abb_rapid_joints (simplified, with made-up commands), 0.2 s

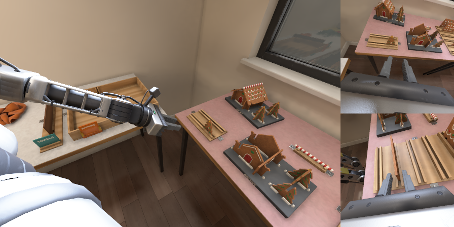R joints 14 82 -57 62 -16 64 -125, 336 -499 60, 38 66 -65, 87 -49 1, 28. L joints 96 78 -128 127 19 -16 -121, 431 211 182, 64 -51 -57, -62 -79 0, 28. Torso joints 465. Base. Camera 112 42 564, 63 38 -68, 51 -86 0
T_ROB_R: MoveAbsJ [13.8,81.7,-57.2,61.8,-16.4,63.8,-124.7], v10, fine, tool0;
T_ROB_R: g_MoveTo 28.2;
T_ROB_L: MoveAbsJ [95.8,77.9,-127.8,127.1,19.1,-15.9,-121.1], v10, fine, tool0;
T_ROB_L: g_MoveTo 28.1;
Set_torso [464.8];
Set_base [0.0,0.0,0.0];

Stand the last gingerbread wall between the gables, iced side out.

T_ROB_R: MoveAbsJ [14.1,81.0,-57.2,62.0,-17.0,63.0,-124.3], v40, fine, tool0;
Set_base [0.2,-0.1,0.0];
